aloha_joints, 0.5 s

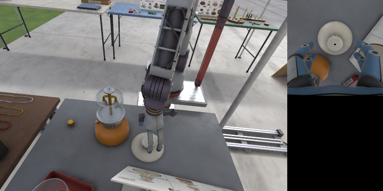R joints 15 17 133 0 30 -34, 672 -102 84, 0 0 -100, 95 32 0, 110, tips 19 -63 147, 18 63 147, -18 62 147, -18 -64 147. Torso joints 346. Base. Camera 1047 -144 623, -75 0 -66, -6 99 8
[0.267, 0.290, 2.327, -0.007, 0.526, -0.588, 0.87, 0.019, -0.063, 0.147, 0.018, 0.063, 0.147, -0.018, 0.062, 0.147, -0.018, -0.064, 0.147, 0.346, 0.000, 0.000, 0.000]

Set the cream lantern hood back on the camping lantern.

[0.266, 0.365, 2.343, -0.007, 0.435, -0.588, 0.70, 0.019, -0.051, 0.147, 0.018, 0.051, 0.147, -0.018, 0.051, 0.147, -0.018, -0.051, 0.147, 0.346, 0.000, 0.000, 0.000]
